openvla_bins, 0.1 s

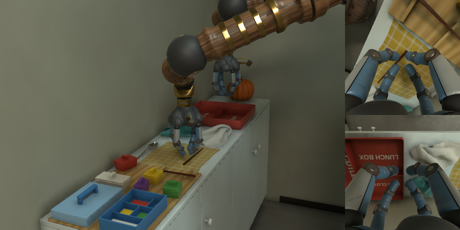R 264 -113 1843, 4 96 29, -94 13 -31, 32, tips 0 -26 179, 25 0 178, 0 25 179, -25 0 179. L 54 134 1484, 4 95 29, -57 27 -78, 27, tips 0 23 179, 23 0 179, 0 -24 179, -23 0 179. Base. Camera 1391, -4 -96 -29

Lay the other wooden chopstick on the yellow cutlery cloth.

128 128 128 128 128 128 41 128 128 128 128 128 128 128 128 128 128 128 128 126 130 122 128 115 124 36 128 128 128 128 128 128 128 128 128 128 128 128 128 128 128
